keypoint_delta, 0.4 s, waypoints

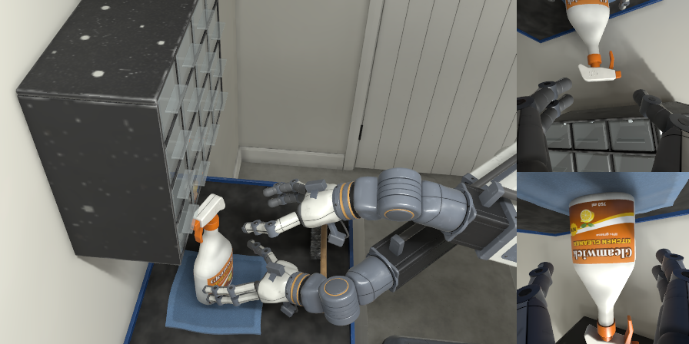R -43 911 659, -78 34 52, -55 0 -83, 126, tips 0 -73 146, 12 74 146, -12 73 147. L 13 710 636, -83 48 29, -41 -18 -89, 77, tips 0 48 145, 12 -46 146, -12 -46 146. Camera 1978, 1 70 72, 100 -1 0

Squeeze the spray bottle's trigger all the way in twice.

R535484477500500501499500501t500498500i500499500m500502500 L500500500501501504497500496t500501500i500500500m500500500
